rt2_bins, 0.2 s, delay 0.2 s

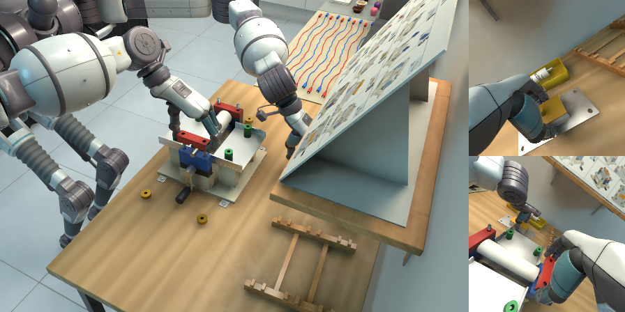R 700 -95 975, 0 0 -100, 100 0 0, 79, tips 21 8 153, 33 108 155, 9 108 154. L 948 89 832, 0 -1 -100, -100 0 0, 44, tips 22 -25 153, 33 -89 155, 9 -89 154. Base. Camera 1121 -716 1607, -32 65 -68, 89 45 1

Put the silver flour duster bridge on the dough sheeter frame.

0 128 128 127 128 128 128 116 128 128 128 128 128 128 128 128 128 128 128 128 128 128 128 193 128 128 128 128 128 128 128 128 128 128 128 128
